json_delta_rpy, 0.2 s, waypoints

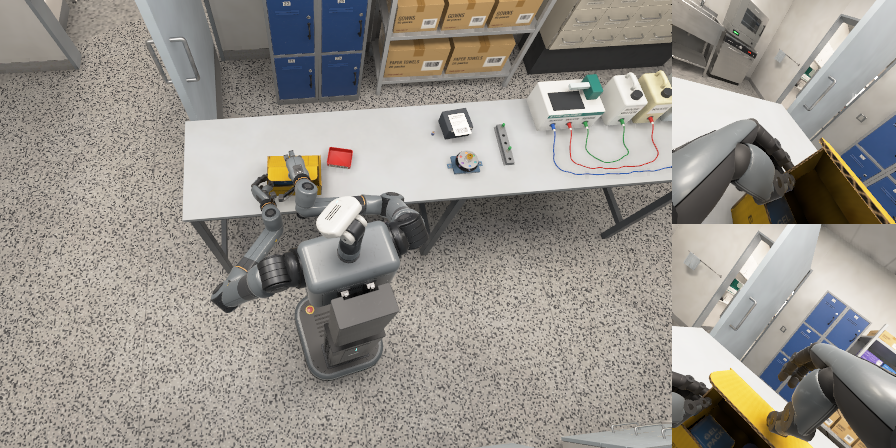R 530 63 1135, 48 0 -88, 88 -3 48, 44, tips 17 18 123, 26 79 125, 6 79 124, -13 41 67. L 576 159 1016, 75 -57 -32, -57 -81 13, 0, tips 16 -36 123, 24 -52 124, 6 -53 124, -14 -42 56. Base. Camera -316 195 2639, 35 -14 -93, -30 -95 3

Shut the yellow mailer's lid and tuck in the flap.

{"right": {"position": {"x": -3.4, "y": 0.9, "z": -22.7}, "rotation": {"roll": -0.3, "pitch": -3.6, "yaw": 0.0}, "grip": 0.52, "thumb": {"thumb_x": 0.1, "thumb_y": -5.2, "thumb_z": 0.1}, "index": {"index_x": -0.2, "index_y": 0.1, "index_z": 0.0}, "middle": {"middle_x": 0.0, "middle_y": 0.3, "middle_z": -0.1}, "ring": {"ring_x": 0.0, "ring_y": 0.0, "ring_z": 0.1}}, "left": {"position": {"x": 0.3, "y": 0.2, "z": 1.7}, "rotation": {"roll": -0.1, "pitch": 0.0, "yaw": -0.1}, "thumb": {"thumb_x": 3.5, "thumb_y": -14.8, "thumb_z": -5.0}, "index": {"index_x": -1.0, "index_y": 5.7, "index_z": -2.2}, "middle": {"middle_x": 0.0, "middle_y": 5.5, "middle_z": -2.7}, "ring": {"ring_x": 0.1, "ring_y": 0.0, "ring_z": -0.1}}}
